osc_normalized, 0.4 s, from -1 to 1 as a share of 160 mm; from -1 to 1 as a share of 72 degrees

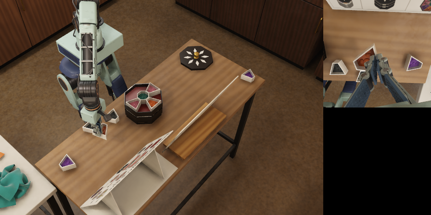R 435 -324 171, 1 0 -100, 30 -95 0, 2. Base. Camera 1229 -830 1479, -41 47 -78, 75 66 1

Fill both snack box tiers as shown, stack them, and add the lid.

[-0.258, 0.710, 0.007, -0.004, 0.006, -0.535, 1.00, 0.000, 0.000, 0.000]
